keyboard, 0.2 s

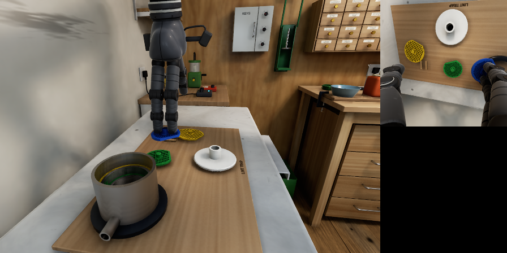R -37 118 444, 4 98 21, -18 21 -96, 152, tips 0 -92 177, 15 91 178, -15 91 178. Camera 287, -1 37 93, 100 1 0

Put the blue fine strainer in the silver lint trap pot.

> a12 r3 s47 e14
